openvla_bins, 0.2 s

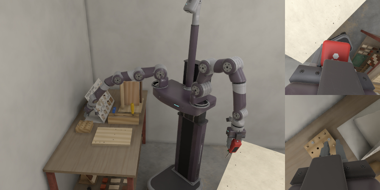R -485 175 1947, -43 65 62, 51 -40 76, 21. L 543 304 1348, 0 89 45, -100 1 -1, 46. Base. Camera 1908, 0 -89 -45

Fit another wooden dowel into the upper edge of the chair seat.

128 140 133 128 128 128 58 128 128 128 128 128 128 97 128 128 128
